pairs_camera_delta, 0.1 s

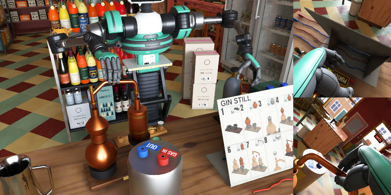R -120 -65 945, 17 98 -4, 52 -12 -84, 12, tips 15 31 125, 20 58 125, 4 57 125, -13 56 121, -27 53 109. L 476 -82 1198, -49 87 -4, -84 -46 30, 60, tips 15 -9 124, 21 -84 126, 4 -84 126, -12 -84 122, -28 -86 109. Base. Camera 811, -3 -89 -46

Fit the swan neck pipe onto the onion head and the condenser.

R: position x=+0 y=+8 z=+4 rotation rx=-0.1 ry=+0.0 rz=+0.0 grip=-12 thumb thumb_x=-2 thumb_y=+15 thumb_z=-4 index index_x=+0 index_y=-7 index_z=-3 middle middle_x=+1 middle_y=-5 middle_z=-3 ring ring_x=+1 ring_y=-2 ring_z=-1 | L: position x=+0 y=+0 z=+0 grip=+1 thumb thumb_x=+0 thumb_y=+1 thumb_z=+0 index index_x=+0 index_y=+0 index_z=+0 middle middle_x=+0 middle_y=+0 middle_z=+0 ring ring_x=+0 ring_y=+0 ring_z=+0 | base forward=+0 left=+0 turn_left=+0.0
